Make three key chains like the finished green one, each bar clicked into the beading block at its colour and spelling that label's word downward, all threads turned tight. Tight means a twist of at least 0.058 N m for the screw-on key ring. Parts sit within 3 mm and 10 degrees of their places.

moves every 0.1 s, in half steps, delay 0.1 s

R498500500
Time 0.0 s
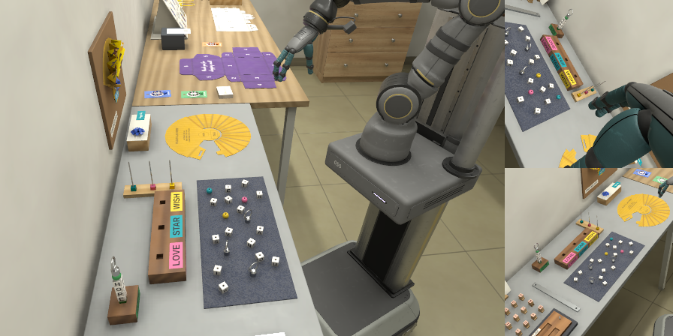C537 R532594474500600500414500449081t513490603i518589604m503590605e621540453

B500500495
B501500483
B503499466
B505498451
B506498440
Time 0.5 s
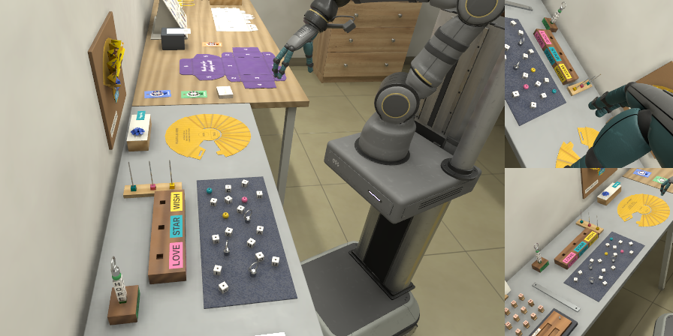C537 R532594479500600500411500455081t513490603i518589604m503590605e620540452

B506498433
B506498430
B505498432
B505498440
B504499452
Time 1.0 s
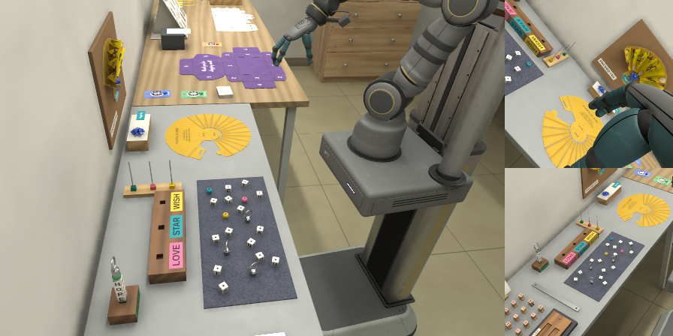C537 R534594497500600500402500478081t513490603i518589604m503590605e613540450

B503499467
B501500484
hold
hold
hold
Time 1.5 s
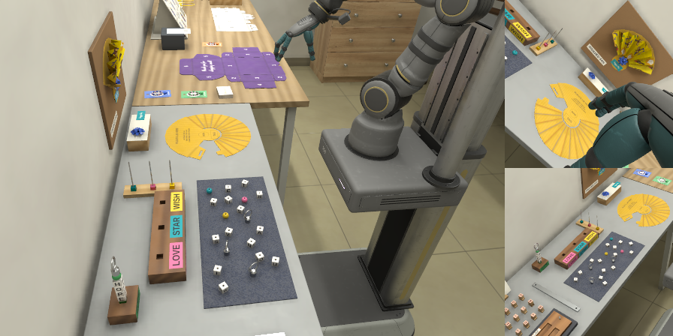C537 R535594503500600500401500486081t513490603i518589604m503590605e610540449

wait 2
Ri499500500m500489500
Ri497500500m500467492
Ri496500500m501452473
Ri496500500m502459461
Rm502479465
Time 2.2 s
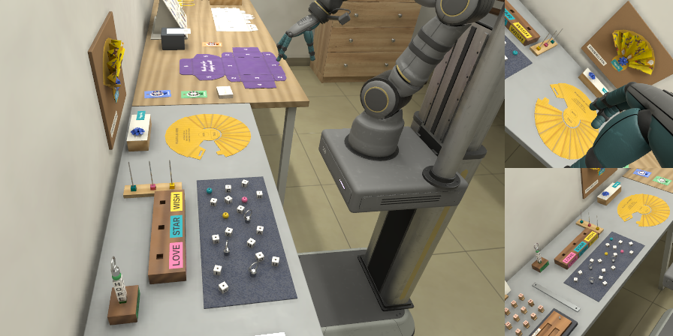C537 R535594503500600500401500486071t513490603i515589604m503558598e610540449

hold
hold
hold
R476516485498500499500t500504501i500495501
R451532471494500500500t500510501i500490501
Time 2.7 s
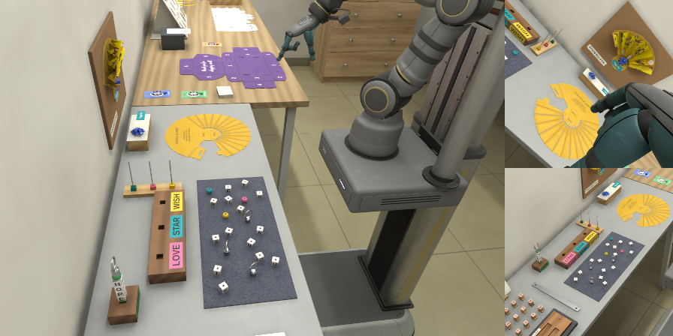C537 R535594503500600500401500486060t513490603i513588604m505537563e610540449

R424550453489500499500t500512501i500488501
R407560443487500499500t500513500i500491499
R397568435487500497500t500512500i500492499
R392570432487500497500t500512500i500490500
R389572429485500498500t500505500i500496500
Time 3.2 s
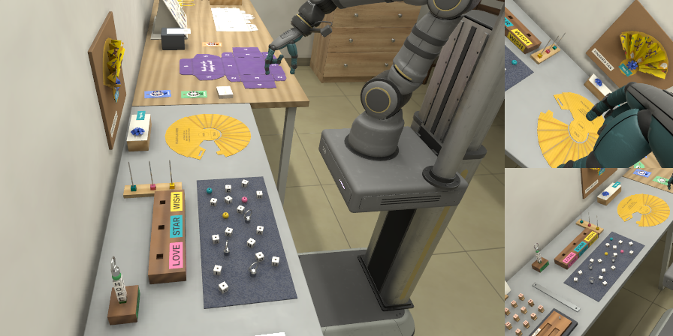C537 R522602495501600494401500486037t513505604i513573605m505537563e605538455

R389572429485500500500t501516498i501484498m500500498
R389572429485500500500t500502500i500497500m500499500
R391574428485500500500t500502500i500498500
R389574429485500500500t500507499i500492499m500499500
R390574431485500500500t499500500i500501500m499500500
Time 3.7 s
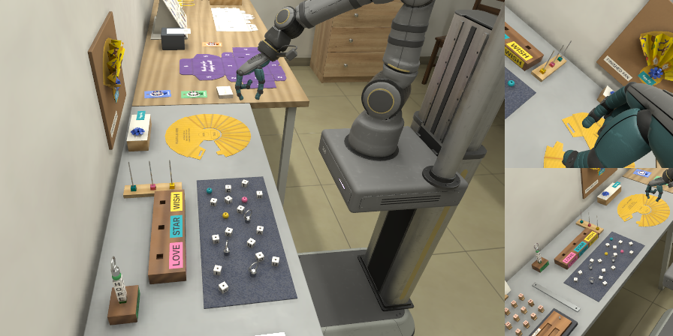C537 R502616481503599485401501485021t513516604i513562605m505536562e589535466

R390574431485500500500t500499500
R389572429485500500500m500501500
R389572429485500500500
R389572429485500500500i499501500
R390572431485502500500
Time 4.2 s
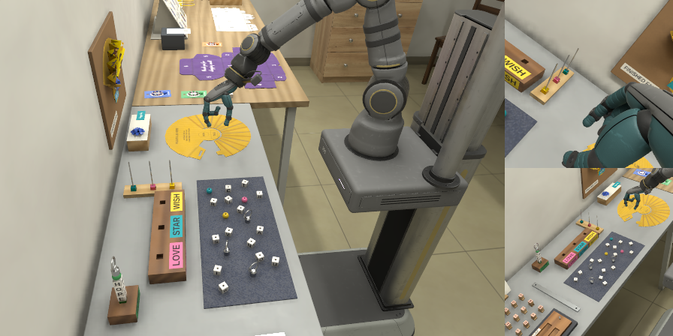C537 R481630467505597476401501484021t513516604i513563605m505537562e567540474

R390574431485502500500
R390574431485500500500
R390574431485500500500
R395570434485500500500
R402566438488500501500
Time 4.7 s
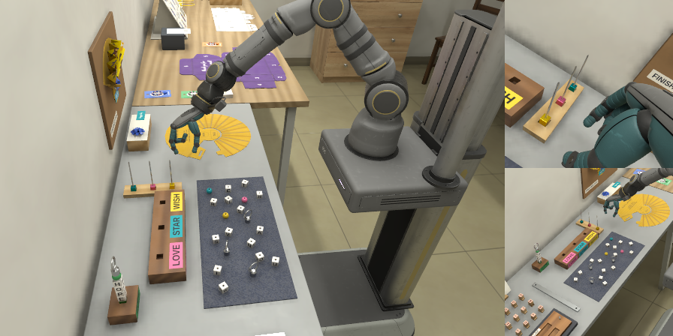C537 R460644453506594466401501484022t513516604i512563605m505537562e545554476

R419554450490500500500
R439540462
R462524479496502501500
hold
hold
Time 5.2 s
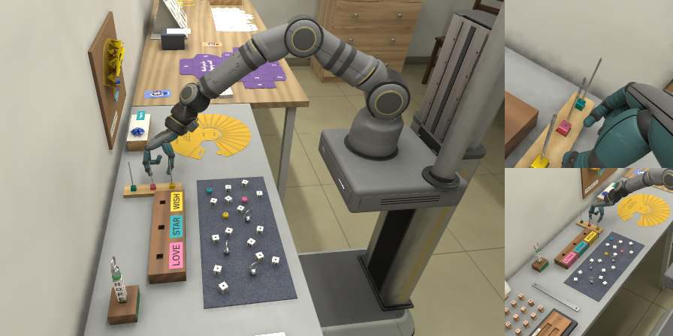C537 R445654444507592461401501484022t513516604i512563605m505537562e533570472

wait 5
R500498502
hold
hold
R488502495500498500500t500505500i500495500
R481508488
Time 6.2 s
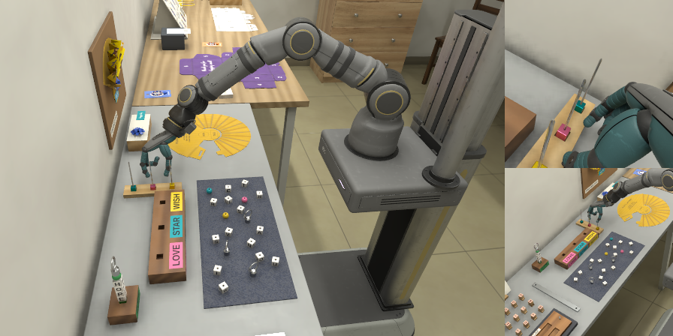C537 R444654443506591460401500485022t513516604i512563605m505537562e533571472

R481514480500496500500
R488520478t500504500i500495500
R498522476i500495500
R502524477t499503500i500495500
Rt499503500i500495500
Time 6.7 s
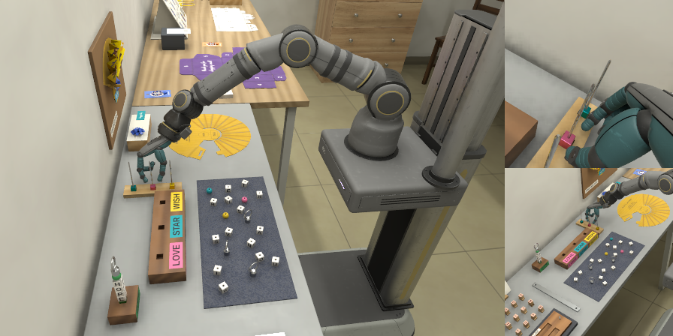C537 R442657440507591460401500483013t513522604i513556605m505537562e530575470

R502510491t500504500i501495500
Ri500495500
Rt500504500i500495500
Rt500504500i500495500
Rt500502500i500499500
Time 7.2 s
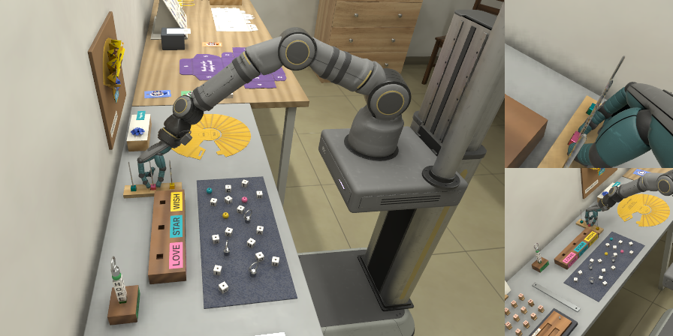C537 R442659438507591460401500483005t513526604i513550606m505537562e530576470

Rt500503499i501495498
R500496500t501508497i502490496m500500498
R501472498t501511496i502487495m500500497
R503444489
R512436456503502497500t501511497m500500497
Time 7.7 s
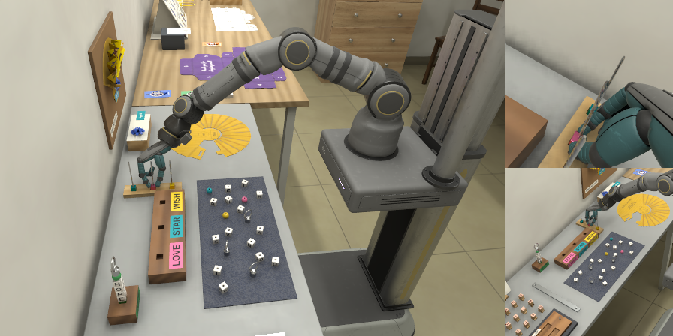C537 R442659438507591460401500483003t513527604i513548605m505537561e530575469

R519444421509502494500
R528466390512502491500m500500497
R530484373516502488500
R532494366516502488500
R533500362517502487500t501512496m500500498
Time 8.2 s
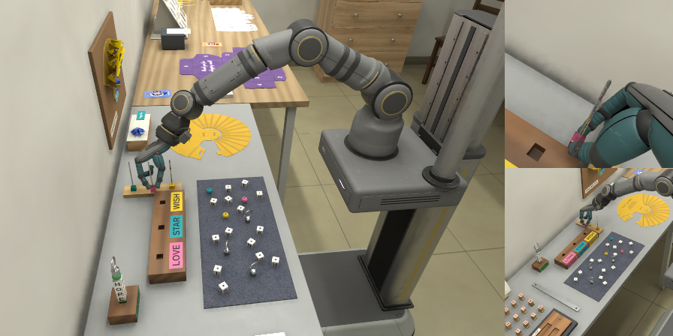C537 R446650424511593465401505484003t513527604i513548605m505537557e534569457

R536502363518502489500
R534502366518502489500
R533502376516502490500m500500498
R527502388514500490500
R526502405510500491500
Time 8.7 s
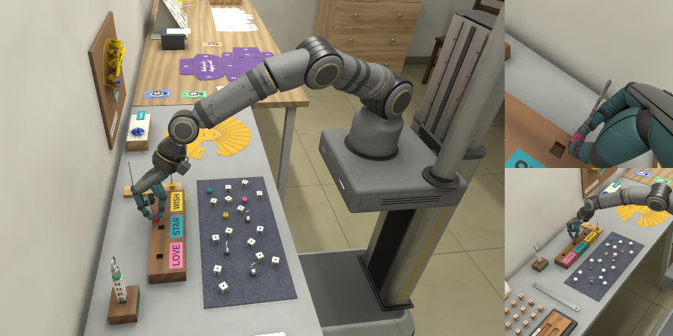C537 R452651398518595475402515486003t513527604i513548605m505537555e539573437

R521502420509500494500
R516500440507502496500
R512500456505502497500
hold
R503500489
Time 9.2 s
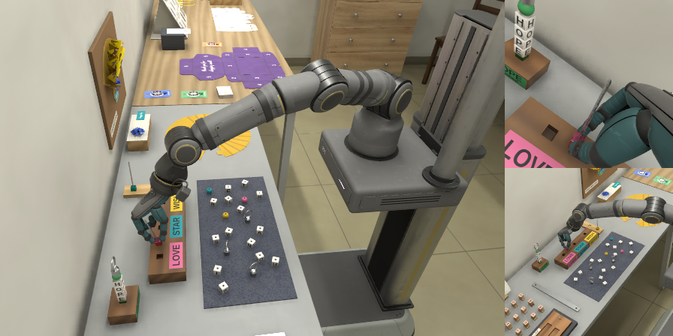C537 R456651383522596481403520488003t513527604i513548605m506537553e540581428

hold
hold
hold
hold
R502502485499500496500
R507506469499502494500
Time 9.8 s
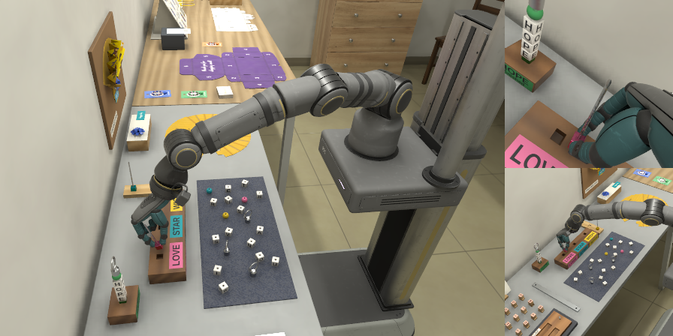C537 R457651381522596482403521488003t513527604i513548605m506537553e540583428

R507508469
R503508481
hold
R500504498
R497502497
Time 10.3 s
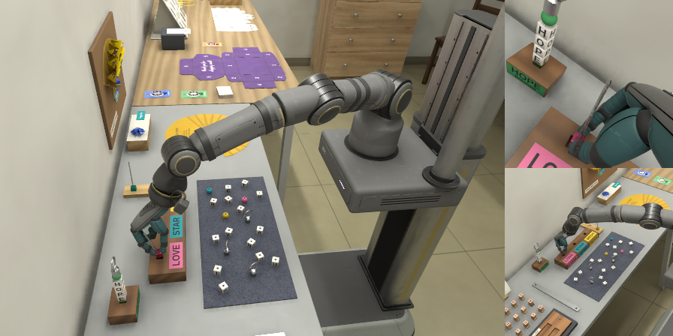C537 R457653377525595482403523489003t513527604i513548605m506537553e539588427

R497502495
R498502499493500504500
R499502502486500510500
R501502504481500513500t503512496m500501499
R501504506479500516500
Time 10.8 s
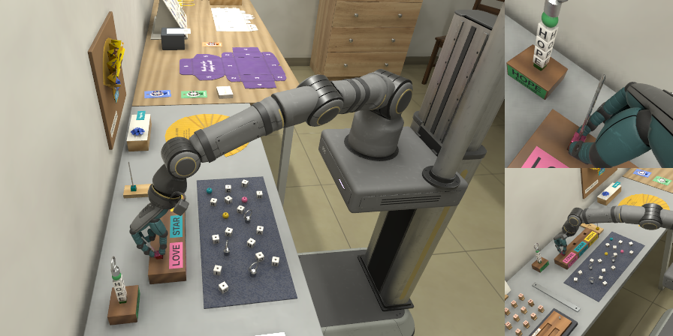C537 R457653376523595479403521489003t512527604i513547605m506537553e539587427

R504504507479500516500
R504506509477502516500
R506506509478502518500
R506506509479502516500
R506504507484500512500
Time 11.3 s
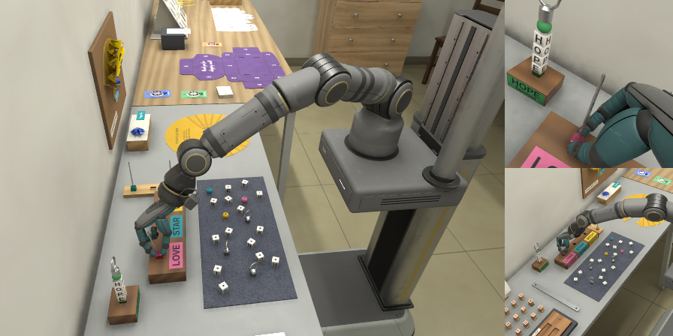C537 R457654377513593465401509487004t513527604i514547605m506538553e541577430

hold
hold
R500498502
hold
hold
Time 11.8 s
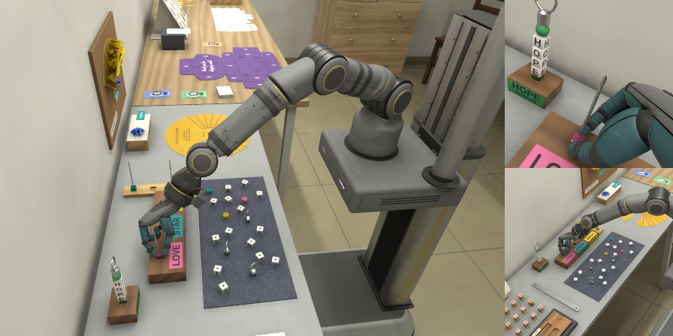C537 R458654377509591459401503486003t513527604i513547605m506538553e540574434

Rt501509497i501492497
Rt500503499i500497499
Rt500499500i500501500
Rt500499500i500501500
Rt500498500i500502500
Rt501498500i500502500
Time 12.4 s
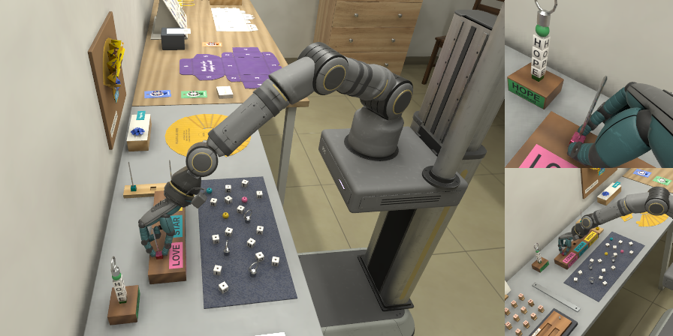C537 R458654377509591459401503486006t513526604i513549605m506538553e540573434

Rt501497500i500503500
Rt500498500i499504500m500499502
Rt499500500i499504500m500499503
Rm500499506
Rm500500503
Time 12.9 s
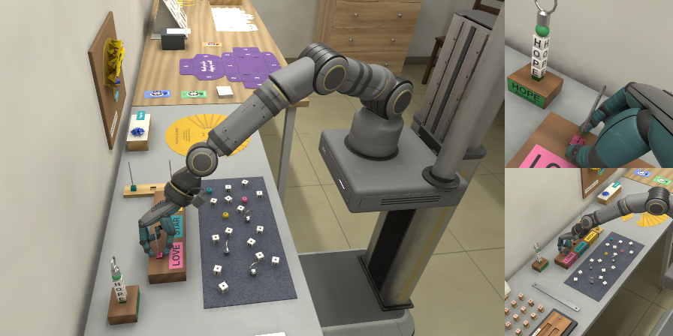C537 R458654377509591459401503486010t513523604i513554605m506537554e540573434

Ri500501500m500498504
Rm500499504
hold
hold
Rm500501502
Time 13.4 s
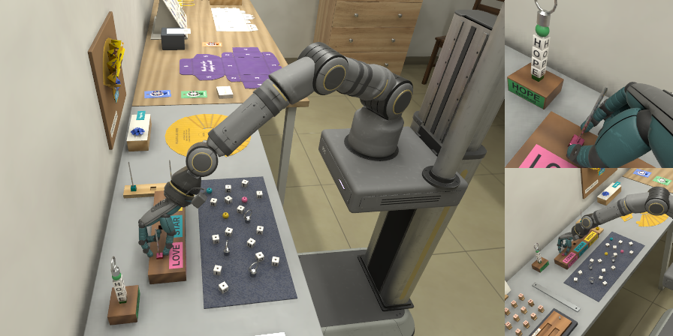C537 R458654377509591459401503486010t513524604i513556605m506536561e540573434

hold
R500498502500500502500t500502500i500496500
R504494501501500504500t500504500i501495500
R506490499501500506500i501495500
R506490499501500506500i501495500
R504496499t500503500i500497500
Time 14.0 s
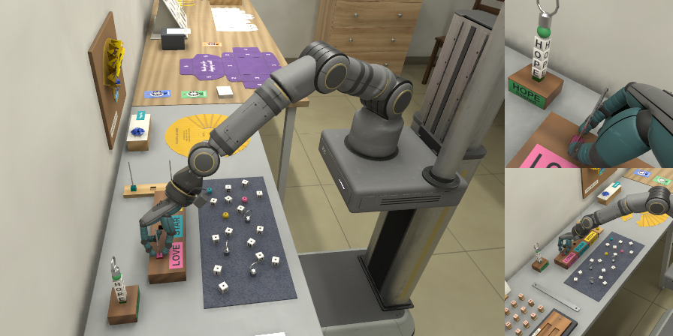C537 R458654377507591459401501486004t513527604i513551605m506537562e541573434

R502504501
R500510502t500501500i500497499
R500514502t500504499i501493498m500500499
R500516502t500499500i500499500m499500500
Rt500504499i501496499m500500499
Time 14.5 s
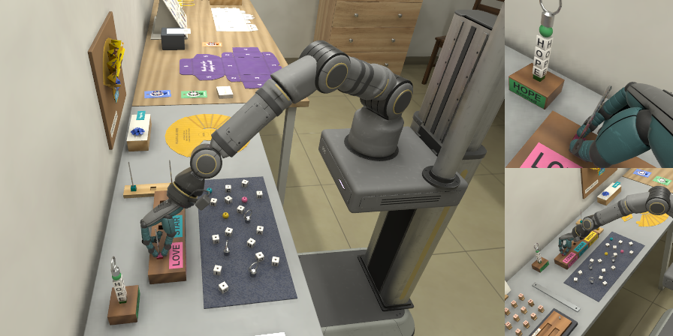C537 R458654377505591460401500486000t513530604i514546605m506537562e541572434

R502512501t500506498i501494498m500500497
Ri501495498
Ri501494498m500500497
Rt500505499i501494498m500500497
Rt500506498i501493497
Rt500507498i501492497m500500497
Rt500508497i501491496
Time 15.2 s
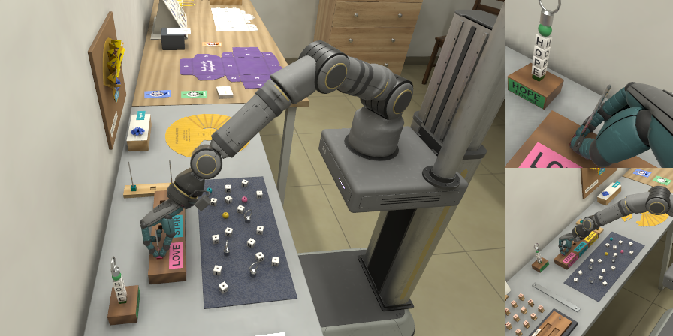C537 R458655377505591459401499487000t514532603i515545604m505537557e540573434

R502506500t500506498i501493497
R502494500t500501499i500498499m500500501
R501480506t500499500i500501500
R501470527t500498500i500501500
R501466553t500497500i500502500
R517478584t500497500i500502500
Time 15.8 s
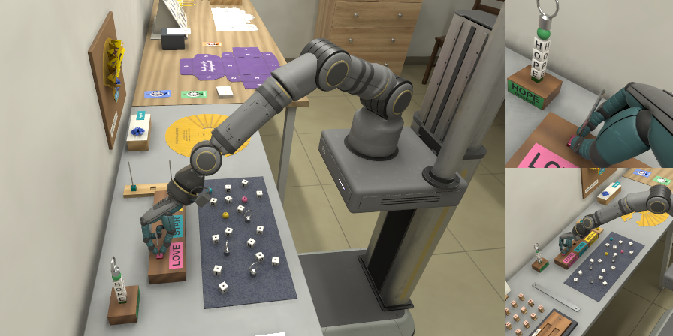C537 R459652378505591460401500486000t514531603i514546605m505537557e541571435

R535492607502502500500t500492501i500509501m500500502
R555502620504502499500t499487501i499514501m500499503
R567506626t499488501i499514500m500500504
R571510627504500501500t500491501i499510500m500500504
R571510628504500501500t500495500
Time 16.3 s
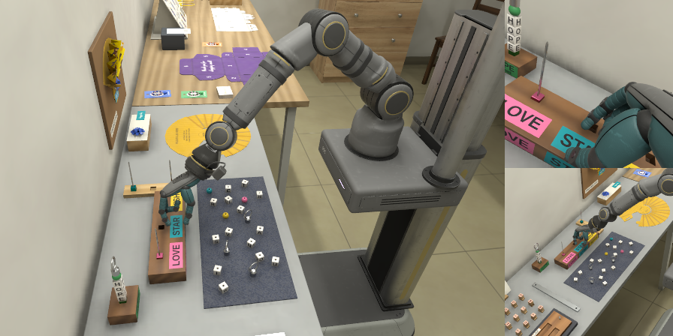C537 R466652399505592461401500488017t513519604i513560605m506536560e541560452

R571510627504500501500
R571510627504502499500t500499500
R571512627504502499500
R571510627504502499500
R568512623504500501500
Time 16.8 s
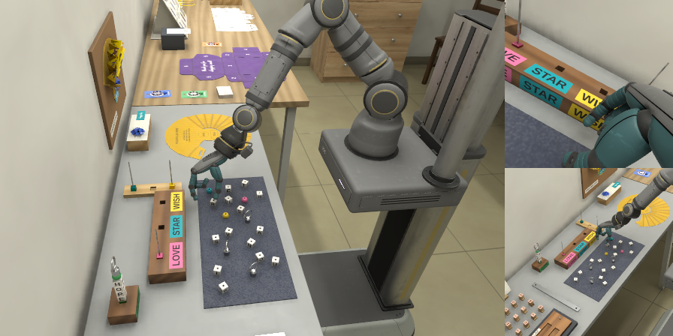C537 R480654424504593463401500489022t513515604i513563605m505537562e545554477

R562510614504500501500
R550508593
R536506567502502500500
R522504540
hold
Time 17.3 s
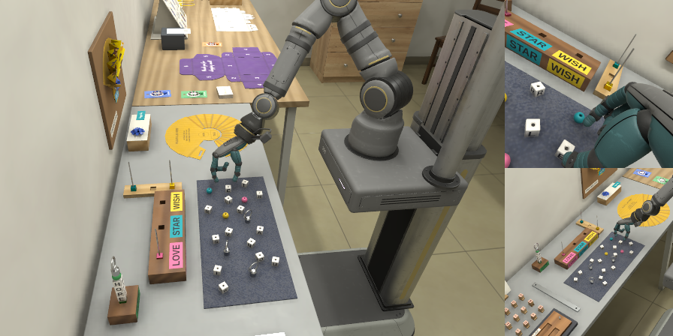C537 R490656443503594466401499490022t513515604i513563605m505537562e555553494

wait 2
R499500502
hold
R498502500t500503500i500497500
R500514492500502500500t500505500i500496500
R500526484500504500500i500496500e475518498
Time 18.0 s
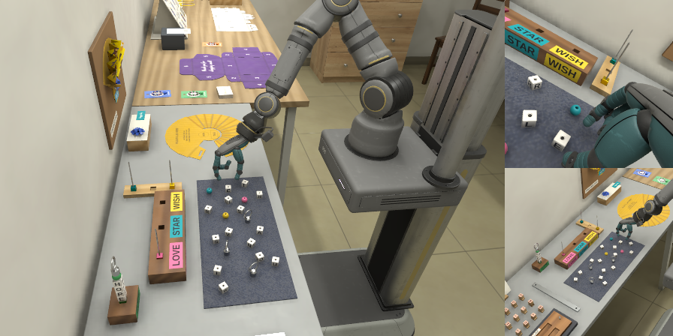C537 R491656444503594466400500490022t513516604i513563605m505537562e556553496

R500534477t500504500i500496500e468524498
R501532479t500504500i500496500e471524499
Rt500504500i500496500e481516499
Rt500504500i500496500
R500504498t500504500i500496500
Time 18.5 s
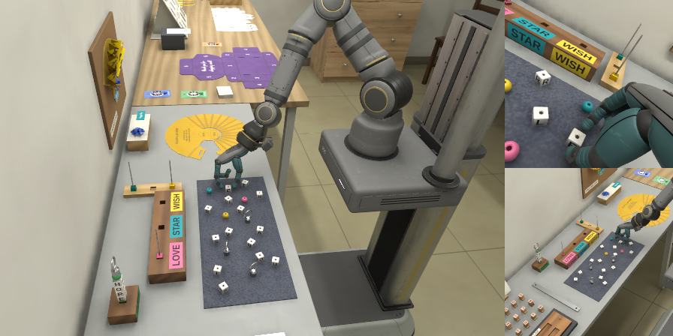C537 R491661441503594466400500492012t513522604i513557605m506537562e552557496

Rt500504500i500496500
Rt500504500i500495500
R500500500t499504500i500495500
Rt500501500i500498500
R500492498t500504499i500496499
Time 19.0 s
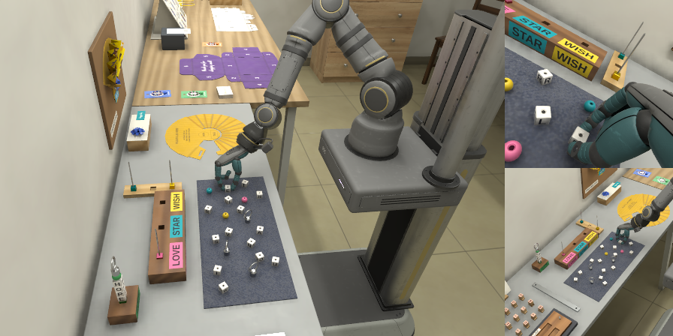C537 R491662441503594466400500492005t513527605i513552606m506537562e551557495

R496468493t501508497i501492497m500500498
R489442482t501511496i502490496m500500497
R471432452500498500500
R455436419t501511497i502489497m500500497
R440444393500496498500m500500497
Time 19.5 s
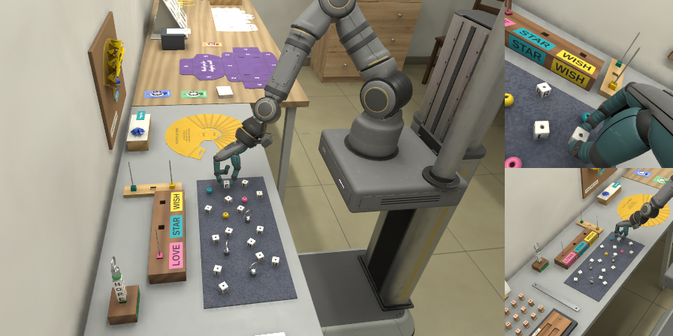C537 R490655438503594466400500492003t513528604i513551605m506537560e554552491

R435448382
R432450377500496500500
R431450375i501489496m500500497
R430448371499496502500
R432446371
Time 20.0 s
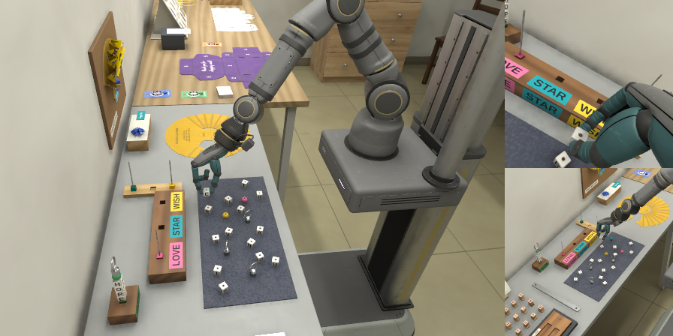C537 R478646417505594466401501490003t513528604i513550606m506537557e551548466

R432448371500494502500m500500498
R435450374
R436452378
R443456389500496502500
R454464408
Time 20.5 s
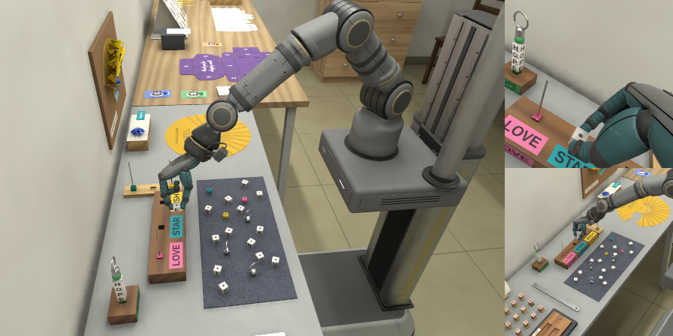C537 R465637393506594466401501487003t513528604i513550605m506537553e551555442

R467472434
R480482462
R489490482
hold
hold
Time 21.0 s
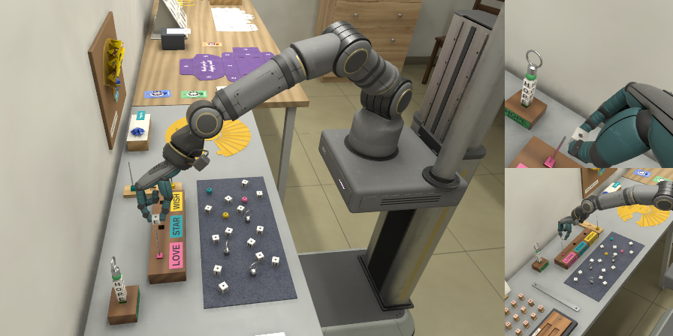C537 R458632380506594466401501486003t513528604i513550605m506537553e549562433

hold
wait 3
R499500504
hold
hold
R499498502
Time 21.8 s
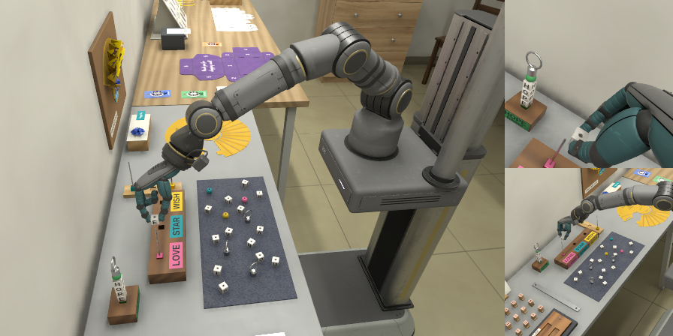C537 R458632380505594466401500486003t513528604i513550605m506537553e549563433

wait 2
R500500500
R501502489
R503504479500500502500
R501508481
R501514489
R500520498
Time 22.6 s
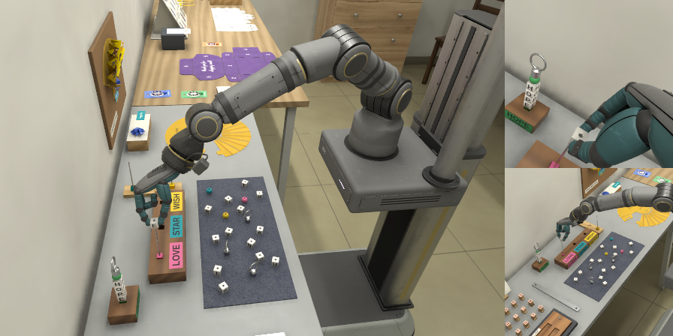C537 R458632378505594466401500486003t513528604i513550605m506537553e549564432

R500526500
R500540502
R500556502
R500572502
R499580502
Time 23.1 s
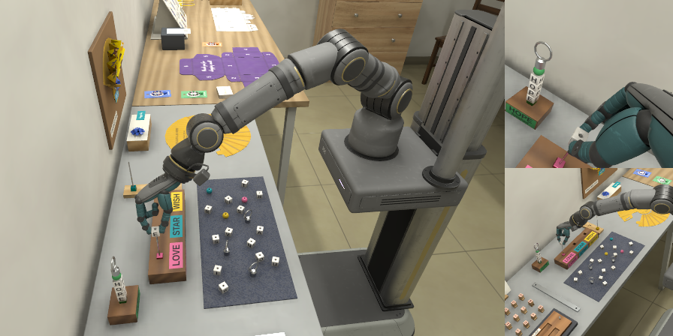C537 R458638377505594466401500486003t513527604i513550605m506537553e547566431

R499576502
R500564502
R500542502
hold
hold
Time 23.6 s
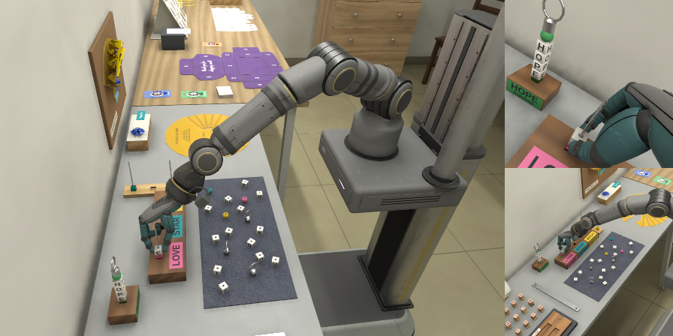C537 R458652377505594466401500486004t513527604i513550605m506537553e544572430

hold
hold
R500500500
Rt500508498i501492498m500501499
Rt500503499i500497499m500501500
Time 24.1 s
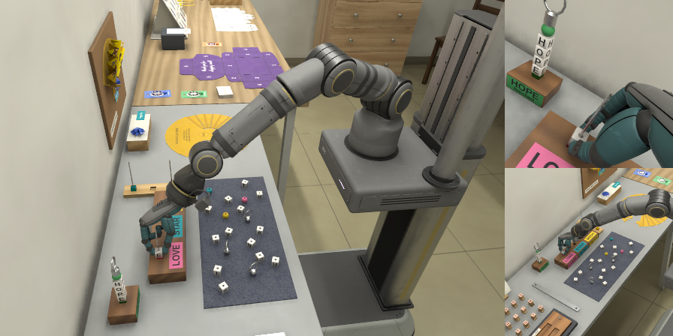C537 R458653377504594466401500486003t513527604i513550605m506537553e543573430

R499502502t500499500i500501500m500499500
Rt500499500i500501500m500499501
Rt500498500i500502500
Rt500498500i500502500
Rt500494500i499506500m500500501
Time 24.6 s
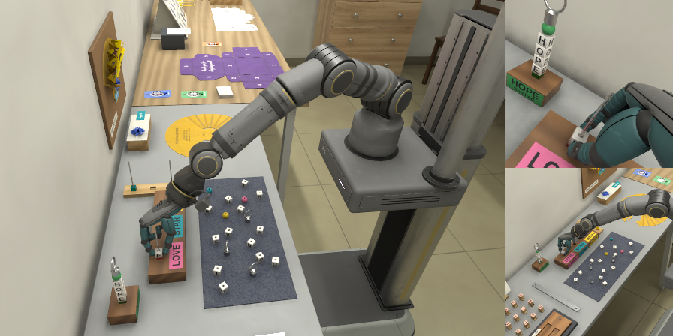C537 R458654377505594466401500486006t513525605i513552606m506537554e543573430

Rt500490500i500511500m500500504
R501496504m500500503
R501490522m500500505
R507484544500502500500m499500505
R534488562500512500500m499500505
